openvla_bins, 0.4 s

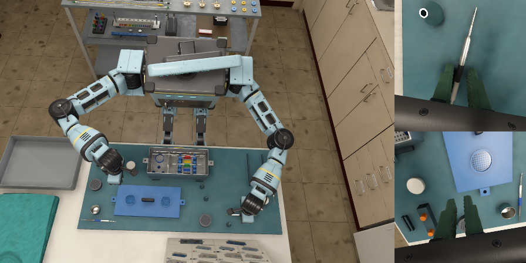R -343 210 1226, -6 49 87, -2 87 -49, 12. L 217 400 1318, -6 48 87, 2 -87 49, 20. Base. Camera 1358, 5 -48 -88

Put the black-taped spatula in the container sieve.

128 128 128 128 128 128 29 128 128 128 128 128 128 1 128 128 128
